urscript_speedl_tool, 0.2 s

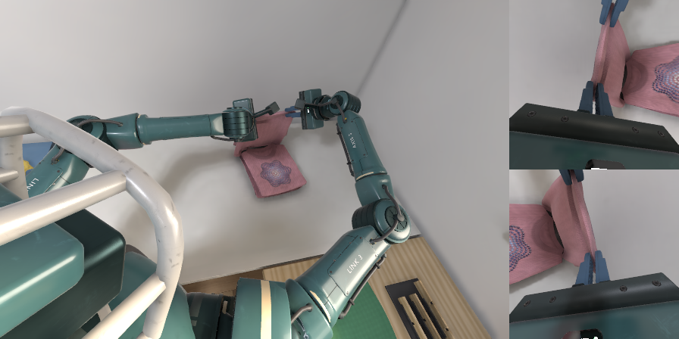R 163 474 622, -49 63 60, -22 -76 61, 7. L 40 476 577, 23 57 79, 23 75 -61, 6. Base. Camera 1444, 8 78 62, 100 -10 0

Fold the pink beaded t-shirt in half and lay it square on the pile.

speedl(in_tool([0.008, -0.052, -0.035, 0.00, 0.00, 0.00]), a=5) # right
rq_move(245) # right
speedl(in_tool([0.016, 0.052, -0.031, 0.02, -0.01, 0.02]), a=5) # left
rq_move(244) # left
set_base([0.000, 0.000, 0.00])
